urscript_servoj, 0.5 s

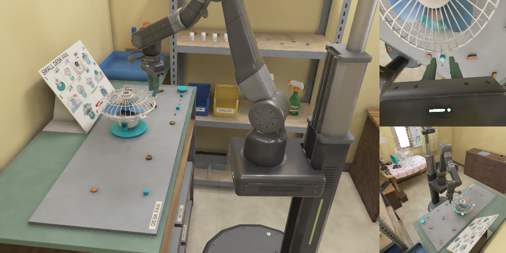R joints 26 34 84 0 63 118, 476 -276 1010, -1 0 -100, 59 -80 0, 28. Torso joints 480. Base. Camera 338 989 1578, -1 -86 -51, -100 0 1
servoj([0.4546, 0.5905, 1.4612, -0.0024, 1.0940, 2.0509])
rq_move(190)
set_torso([0.480])
set_base([0.000, 0.000, 0.0000])

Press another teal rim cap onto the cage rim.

servoj([0.6066, 0.6088, 1.4919, -0.0020, 1.0450, 1.8981])
rq_move(178)
set_base([0.000, 0.000, 0.0001])
